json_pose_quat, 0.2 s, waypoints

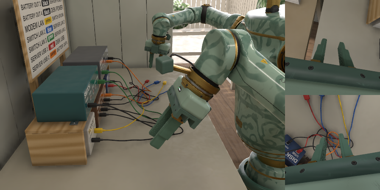R 446 -388 952, 13 -8 -99, -92 36 -15, 30. L 481 402 1042, 59 0 -81, 1 -100 0, 29. Base. Camera 506 859 1324, 0 -92 -39, -100 1 -2
{"right": {"position": [0.446, -0.388, 0.952], "rotation": [0.033, -0.561, 0.824, -0.069], "gripper": 0.030}, "left": {"position": [0.481, 0.402, 1.042], "rotation": [0.000, 0.952, 0.007, 0.308], "gripper": 0.029}, "base": [0.000, 0.000, 0.000]}

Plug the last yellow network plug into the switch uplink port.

{"right": {"position": [0.433, -0.420, 0.938], "rotation": [-0.051, -0.575, 0.808, -0.116]}}
